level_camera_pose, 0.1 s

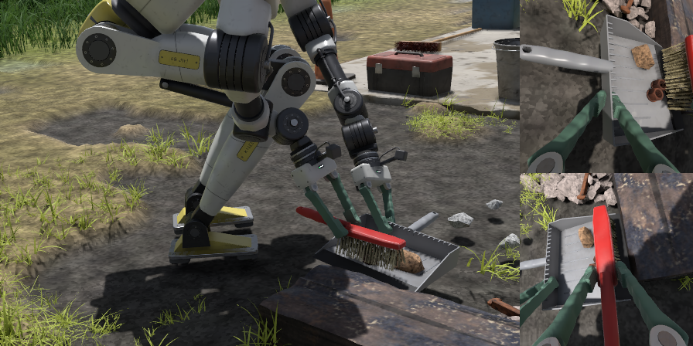R 156 572 1320, 45 85 -28, -65 10 -75, 35. L 270 642 1446, 18 77 -61, -72 -31 -62, 2. Camera 724, -2 32 95, 100 6 0
R539643580545585472435510425035 L567660612518577439428469438002

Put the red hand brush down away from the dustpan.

R536637576546584472435510425026 L566660610517577438428467439000
